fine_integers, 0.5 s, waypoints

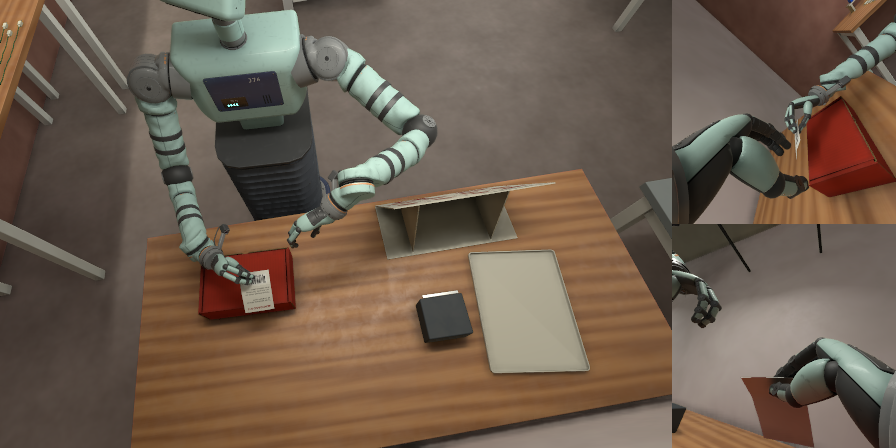R 561 -33 185, 42 85 -30, 57 1 82, 0, tips 13 35 104, 17 43 105, 4 45 105. L 499 118 254, 13 -25 -96, -38 88 -28, 39, tips 13 -13 105, 17 -65 106, 3 -65 105. Base. Camera 855 190 1053, -43 1 -90, 11 99 -4
56143,-3339,18516,-11973,-21945,-18273,0,1316,3465,10373,1720,4306,10494,401,4517,10481,49924,11813,25360,-6128,29712,-4246,3912,1258,-1337,10468,1740,-6487,10581,338,-6531,10526,0,0,0

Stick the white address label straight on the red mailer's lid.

52636,-7782,17316,-12886,-20312,-18370,0,1506,4226,10085,1728,3728,10216,405,4329,10389,55782,6540,16960,-3324,31099,-938,3885,1275,-1362,10468,1737,-6493,10578,341,-6473,10522,-2,-23,-3
